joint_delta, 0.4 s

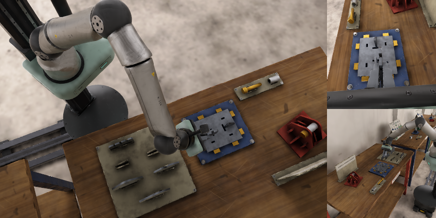R joints -24 45 -37 96 -96 -62 -118, 659 116 114, 31 60 -73, 88 -47 -1, 6. Torso joints 530. Camera 693 -165 1045, -21 27 -94, 77 63 0

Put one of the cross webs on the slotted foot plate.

R481573517397528525560494
